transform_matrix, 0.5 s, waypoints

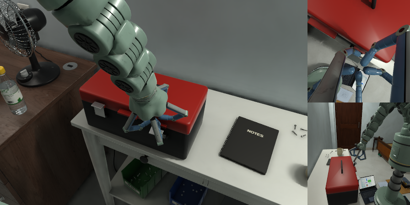R 555 6 164, 40 0 -92, -29 -95 -13, 9, tips 0 0 192, 15 -5 133, 9 13 133, -9 13 133, -15 -5 133. Camera 93 -210 703, 67 33 -67, 44 -90 -1
matrix: 0.867 -0.293 0.403 0.555 -0.320 -0.947 0.001 0.006 0.381 -0.130 -0.915 0.164; gripper: 0.009; thumb: 0.000 0.000 0.192; index: 0.015 -0.005 0.133; middle: 0.009 0.013 0.133; ring: -0.009 0.013 0.133; little: -0.015 -0.005 0.133

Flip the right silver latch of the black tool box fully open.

matrix: 0.866 -0.291 0.406 0.542 -0.320 -0.947 0.004 0.007 0.384 -0.133 -0.914 0.132; thumb: 0.000 0.000 0.191; middle: 0.010 0.013 0.133; ring: -0.010 0.013 0.133
